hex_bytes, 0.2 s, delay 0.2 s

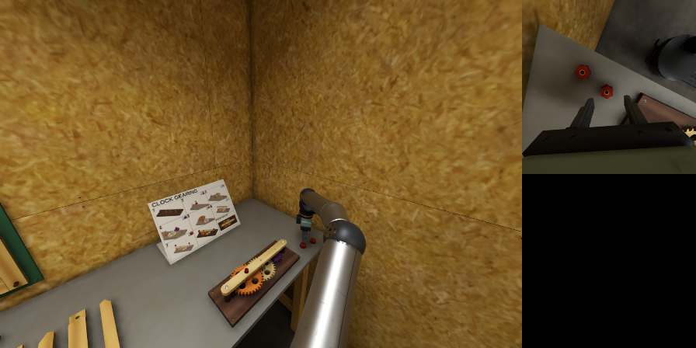R 218 598 721, -1 100 -1, -24 -1 -97, 54. Base. Camera 670, 0 34 94, 100 0 0

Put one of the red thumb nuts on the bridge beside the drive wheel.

7F77F483E8028027D9817800800800
